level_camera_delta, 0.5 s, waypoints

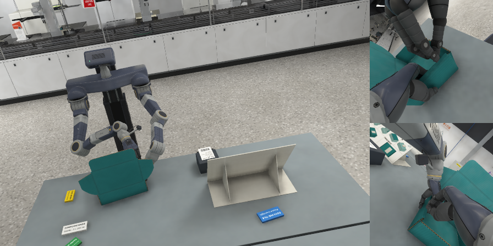R -407 1025 1405, 18 93 -33, 44 -37 -82, 0, tips 15 48 122, 22 53 126, 6 50 125, -12 51 122, -28 53 109. L -384 1103 1337, 0 100 0, 100 0 8, 6, tips 18 -38 124, 22 -57 125, 4 -60 126, -8 -51 117, -22 -48 105. Base. Camera 1932, -7 50 86, 99 14 0

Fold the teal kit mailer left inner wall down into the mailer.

R493525498t505534478i497476488m499489494r500500500l500500500 L499502499499500500496t500478490i498516493m500500500r500504498l501501499 B500500500
